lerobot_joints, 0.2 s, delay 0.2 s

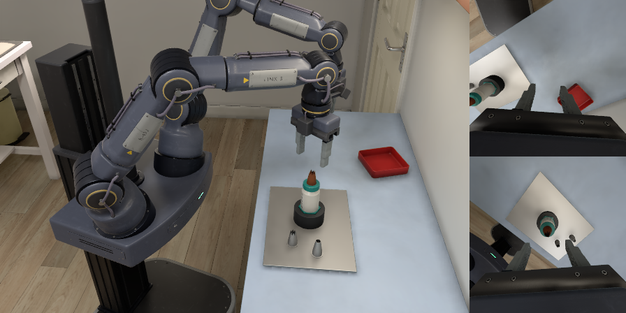R joints -40 49 -7 57 -11 86 152, 504 70 222, 0 0 -100, 91 -42 0, 66. L joints -4 18 -11 84 -17 76 -17, 471 316 210, 0 0 -100, 25 97 0, 46. Torso joints 473. Base. Camera 734 -828 843, -37 74 -56, 91 42 -3
{"right_j1.pos": -40.5, "right_j2.pos": 49.3, "right_j3.pos": -6.6, "right_j4.pos": 57.0, "right_j5.pos": -11.1, "right_j6.pos": 85.9, "right_j7.pos": 152.5, "right_grip.pos": 60, "left_j1.pos": -4.4, "left_j2.pos": 18.2, "left_j3.pos": -11.0, "left_j4.pos": 84.4, "left_j5.pos": -17.0, "left_j6.pos": 76.0, "left_j7.pos": -16.8, "left_grip.pos": 42, "t1.pos": 473.5, "forward.pos": 0.0, "left.pos": 0.0, "turn_left.pos": 0.0}

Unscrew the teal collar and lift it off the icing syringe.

{"right_j1.pos": -40.8, "right_j2.pos": 50.4, "right_j3.pos": -7.0, "right_j4.pos": 56.1, "right_j5.pos": -10.8, "right_j6.pos": 85.9, "right_j7.pos": 154.6, "right_grip.pos": 60, "left_j1.pos": -4.5, "left_j2.pos": 18.2, "left_j3.pos": -11.0, "left_j4.pos": 84.4, "left_j5.pos": -17.0, "left_j6.pos": 76.1, "left_j7.pos": -16.7, "left_grip.pos": 42, "t1.pos": 473.5, "forward.pos": -0.1, "left.pos": -0.1, "turn_left.pos": 0.0}
